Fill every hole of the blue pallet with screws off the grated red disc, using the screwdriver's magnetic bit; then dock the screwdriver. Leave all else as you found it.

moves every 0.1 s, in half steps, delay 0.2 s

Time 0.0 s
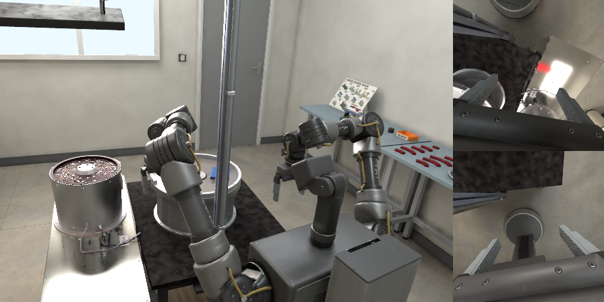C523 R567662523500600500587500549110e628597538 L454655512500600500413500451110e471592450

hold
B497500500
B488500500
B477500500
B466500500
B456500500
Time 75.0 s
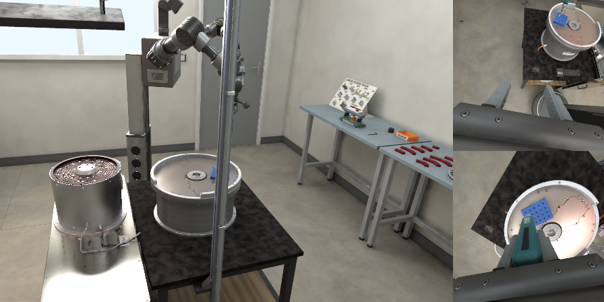C523 R511644644500600500470500405034e461534653 L525624800511577437402500483059e493542896

R498498502
hold
hold
hold
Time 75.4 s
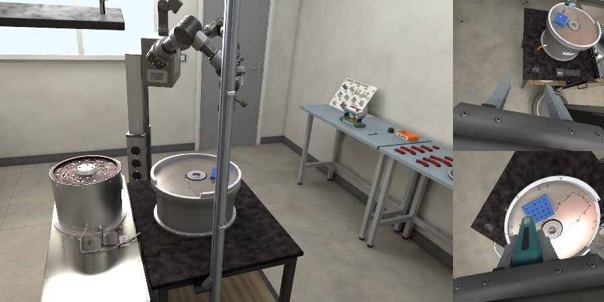C523 R509644646500600500470500405034e460533653 L524624800511577437402500483059e493542896

hold
R498512502
R498528502
R498532500e514518500
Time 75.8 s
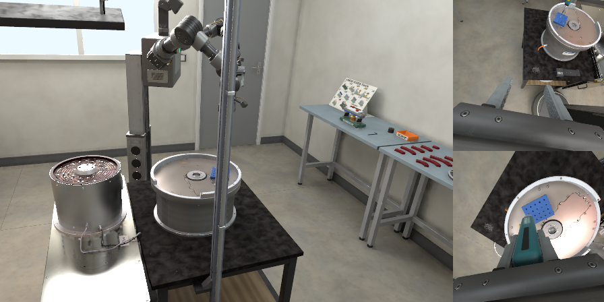C523 R509644646500600500470500405034e460533653 L525624800511577437402500483059e493542896

R500528500e512514500
R500522500e512514500
R498516502
R498512502
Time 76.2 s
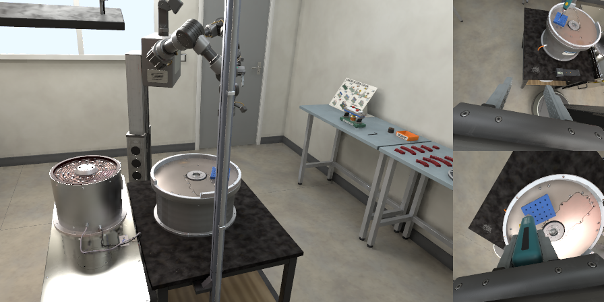C523 R509651646500600500470500405034e463537652 L525624800511577437402500483059e493542896

R498510500
R500504494
R502500490
R500498488
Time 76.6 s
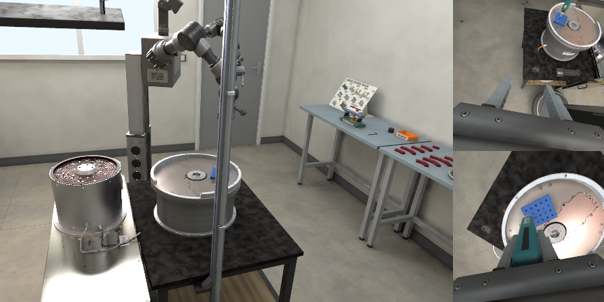C523 R509654646500600500470500405034e464539652 L525624800511577437402500483059e494542896

R500498488
R500490490
R498480492
R490466492
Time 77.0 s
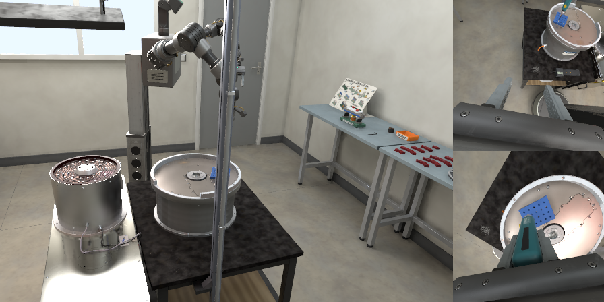C523 R509655643500600500470500405034e464540652 L525624800511577437402500483059e494542896

R478454491
R455442484
R433438474
R417444469e417460483
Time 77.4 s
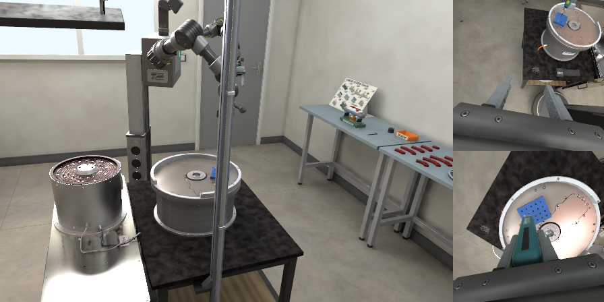C523 R507648641500600500470500405034e460536651 L525624800511577437402500483059e494542896

R411454465e414464487
R407460463e414470489
R407466463e414474493
R405474463e418478497
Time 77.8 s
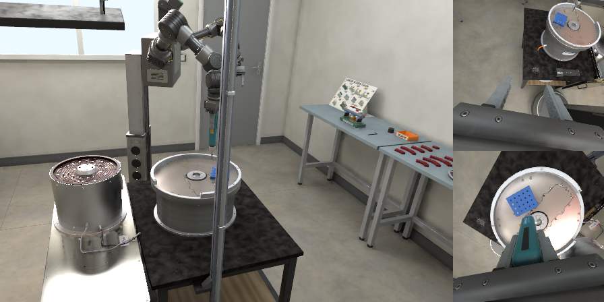C523 R491637634500600500470500405034e442527647 L525624800511577437401500483059e494542896

R403484461e424482501
R401490461e430484502
R401494459e434484506
R403496461e440486508
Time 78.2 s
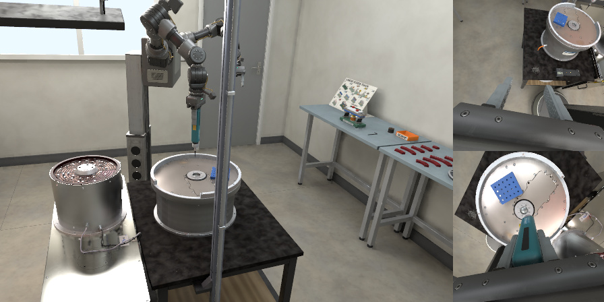C523 R471631626500600500470500405034e423523645 L525624800511577437402500483059e493542896

R403496461e444488510
R401496461e448490512
R403496461e452492512
R403496461e456494509
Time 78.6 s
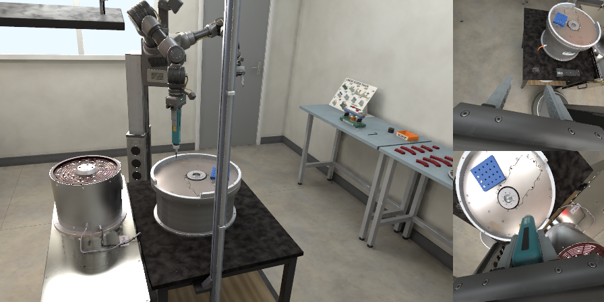C523 R449631617500600500470500405034e409520647 L525624800511577437402500483059e494542896

R403496461e460496509
R401498461e462500509
R401498461e466502507
R403496461
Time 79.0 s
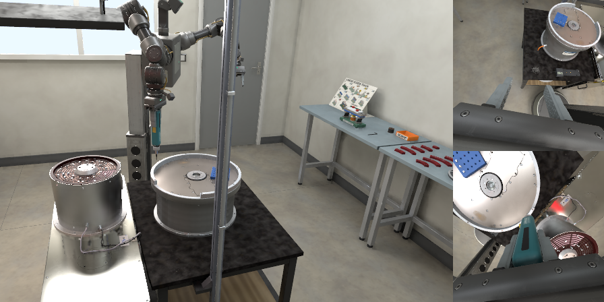C523 R428631608500600500470500405034e399519649 L525624800511577437402500483059e494542896

R405496461
R403498461
R401498461
R403498463
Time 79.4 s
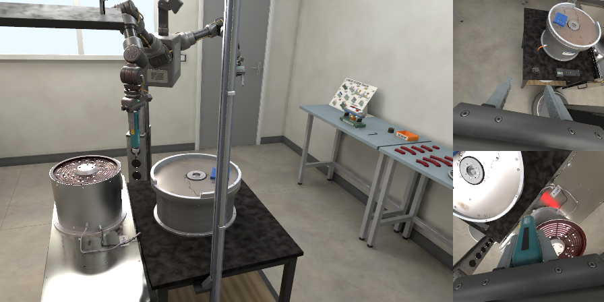C523 R407631600500600500470500405034e391520650 L525624800511577437402500483059e494542896

R407498463
R427506472
R451514482
R476510491
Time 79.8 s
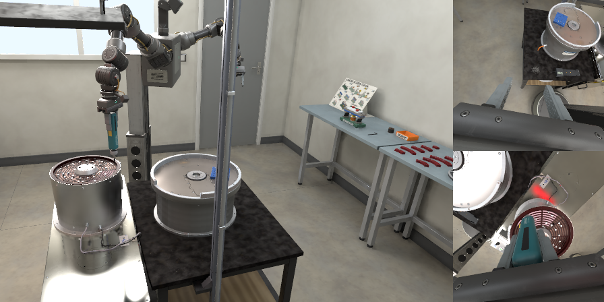C523 R386631591500600500470500405034e385525648 L525624800511577437402500483059e494542896

R494502498
hold
hold
R500496502
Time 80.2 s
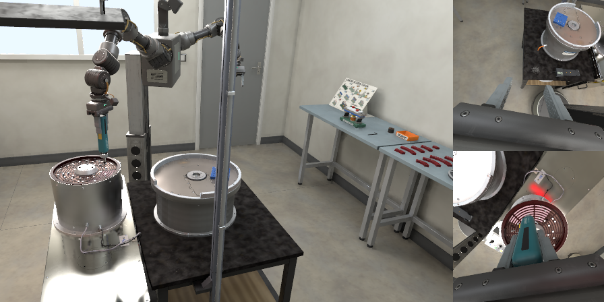C523 R379633588500600500470500405034e383529647 L525624799511577437402500483059e494542896

hold
R500506500
R500520502
R500530502
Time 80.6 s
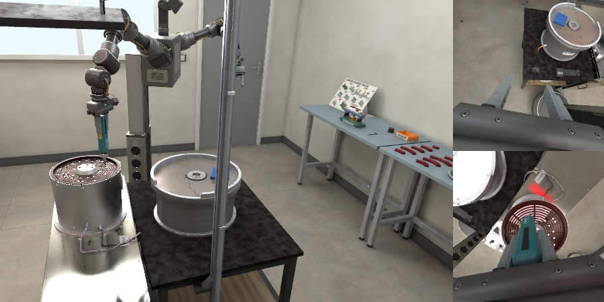C523 R379633588500600500470500405034e383529647 L525624800511577437402500483059e494542896

R500528502
R500520502
R500514502
hold
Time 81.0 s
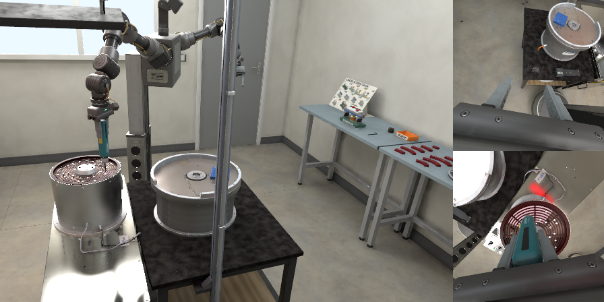C523 R379639588500600500470500405034e383532645 L525624800511577437402500483059e494542896

R500492502
R500478502
R500458500
R518450507
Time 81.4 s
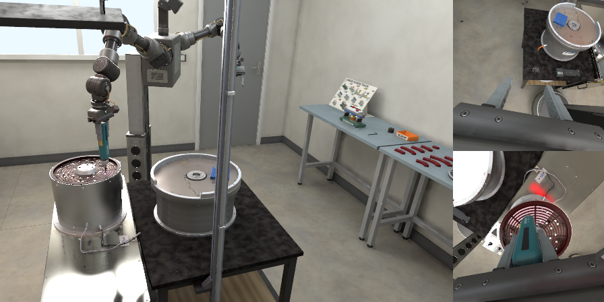C523 R379641588500600500470500405034e383533645 L525624800511577437402500483059e494542896

R547450520
R573464532e529456517
R591480537
R599494539
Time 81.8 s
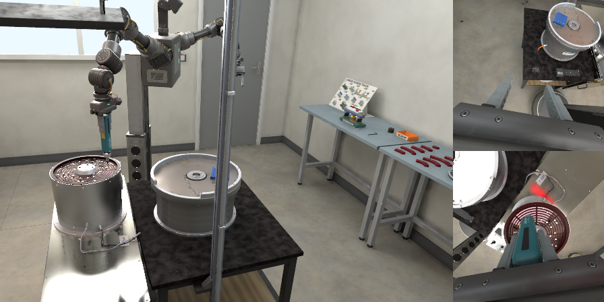C523 R384632590500600500470500405034e384526648 L524623799511577437402500483059e494542896

R597498537
R597500537
R597498539
R597498541
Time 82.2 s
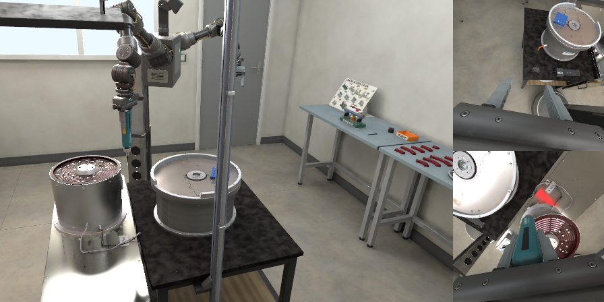C523 R404629598499600499470499405034e391520650 L525624800511577437402500483059e493542896

R597498539
R597498539e544498493
R599498539e548498492
R597498539e546504490
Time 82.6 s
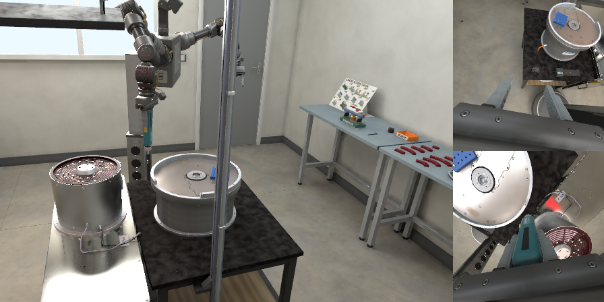C523 R425630606500600499470499405034e398519649 L525624800511577437402500483059e494542896

R597498539e548506490
R595498539
R597498539
R597498539
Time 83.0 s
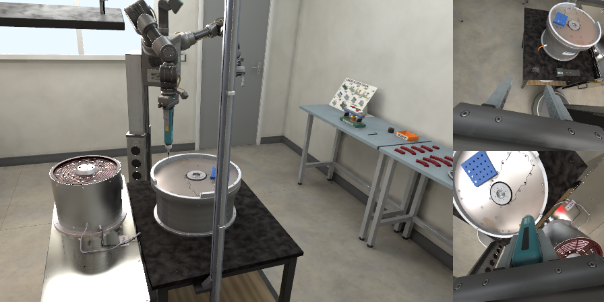C523 R447630615499600500470499405034e409519647 L525624800511577437402500483059e494542896

R597496537
R597498539e570510502
R595500539e576508505
R597504539e578510509
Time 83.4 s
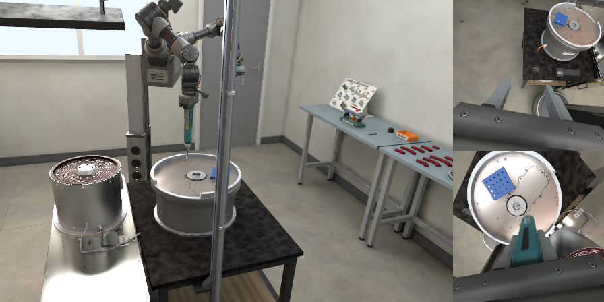C523 R468630623499600500470499405034e422522646 L525624800511577437402500483059e494542896

R597510539e580516511
R595518537e585520515
R593524537e587522519
R591530535e587528523
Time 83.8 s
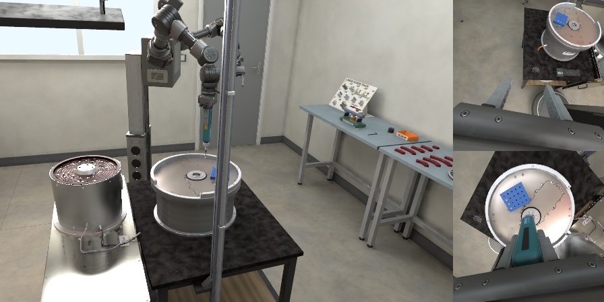C523 R489631632499600500470499405034e439524648 L525624800511577437402500483059e494542896

R589532533e585532527
R575534529e573532526
R555532522
R530524511
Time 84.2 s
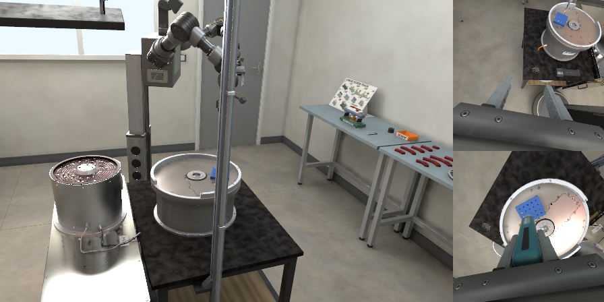C523 R509638639499600500470500405034e459531653 L525624800511577437402500483059e494542896

R510510504
hold
hold
hold
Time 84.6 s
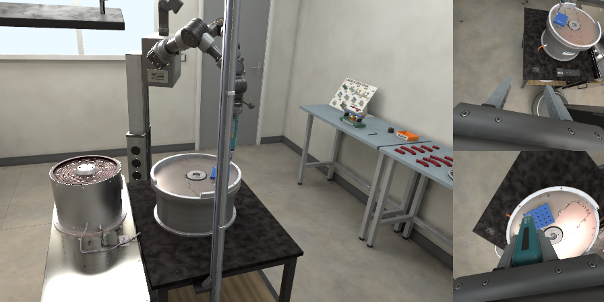C523 R517644643500600500470500405034e467535656 L525624800511577437402500483059e493542896

hold
R490496512
R481496521
R483496517
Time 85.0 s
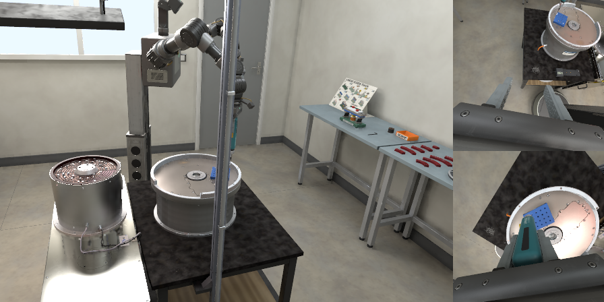C523 R517644643500600500470500405034e466535656 L525624800511577437402500483059e494542896

hold
hold
hold
hold
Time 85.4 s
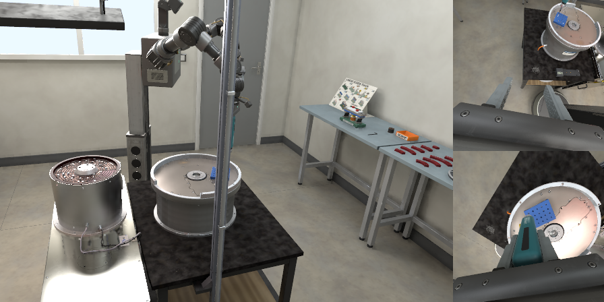C523 R514644646500600500470500405034e464534655 L525624800511577437402500483059e494542896

hold
hold
R496514502
R498530502
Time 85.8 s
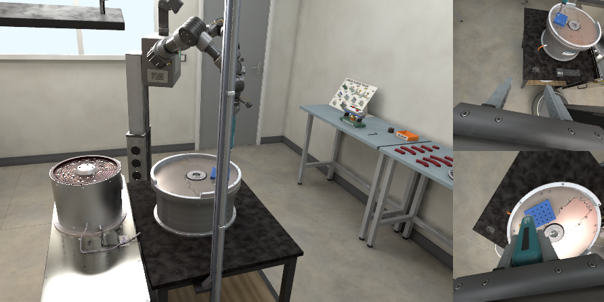C523 R514644645500600500470500405034e464534655 L525624800511577437402500483059e494542896

R500532500
R500526500
R498520502
R498518502
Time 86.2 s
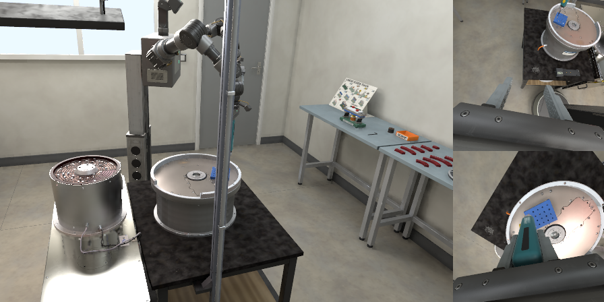C523 R514649646500600500470500405034e466537654 L525624800511577437402500483059e493542896

R500512502
R498510500
R500506496
R500500492
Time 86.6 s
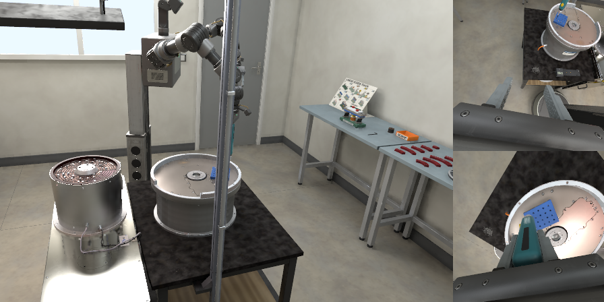C523 R514654646500600500470500405034e467540654 L525624800511577437402500483059e494542896

R502498488
R502498486
R500490488
R498480490
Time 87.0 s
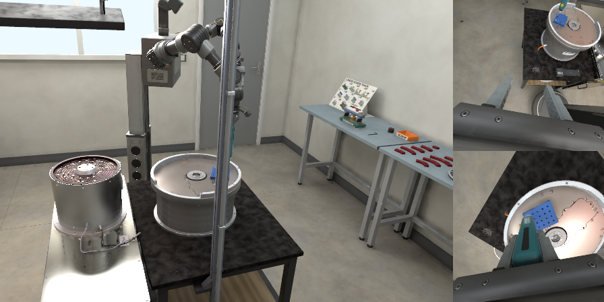C523 R514655644500600500470500405034e468541654 L525624800511577437402500483059e494542896

R488464492
R474450491
R449440486
R425436477e423450483
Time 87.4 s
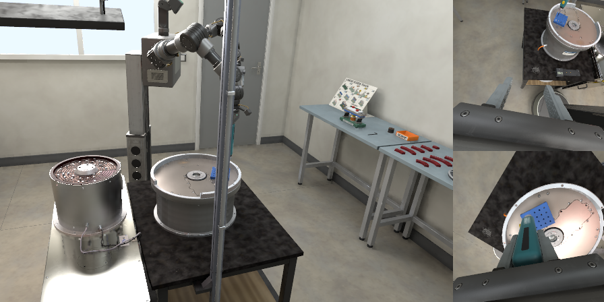C523 R514651641500600500470500405034e465539653 L525624800511577437402500483059e494542896

R409442471e411454479
R401452467e405462479
R397462467e403470481
R397468467e406474487
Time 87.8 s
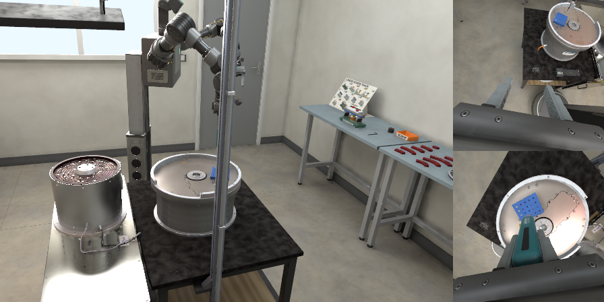C523 R500638637500600500470500405034e449529649 L525624800511577437401500483059e494542896

R397478467e412478493
R393486468e414482499
R391492466e420484503
R393494466e426484507
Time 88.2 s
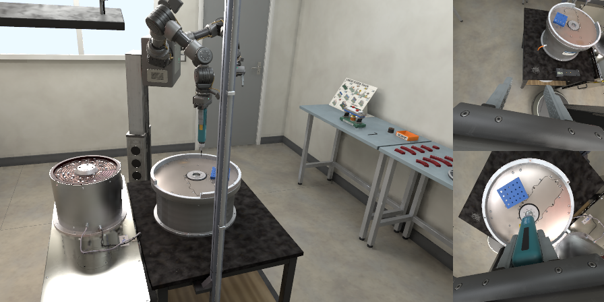C523 R478632629500600500470500405034e428524645 L525624800511577437402500483059e494542896

R393496466e432484510
R395498466e438486514
R395496466e442486514
R393496466e445488516
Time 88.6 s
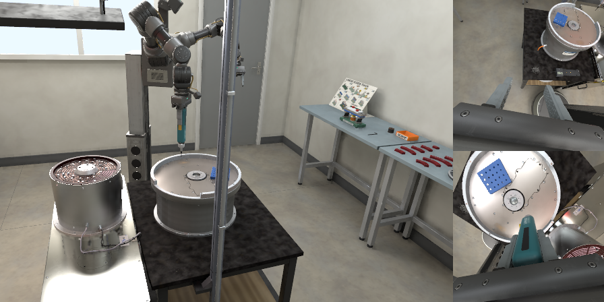C523 R455631621500600500470500405034e411521646 L525624800511577437401500483059e494542896

R395496468e451492516
R393498466e455494516
R395496466
R395496466
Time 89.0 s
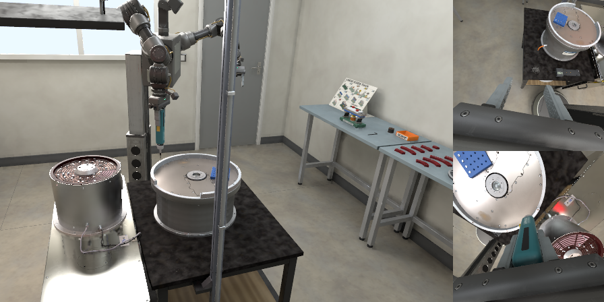C523 R432631614500600500470500405034e399518649 L525624800511577437402500483059e494542896

R395498466
R395498468
R395496468
R393496466
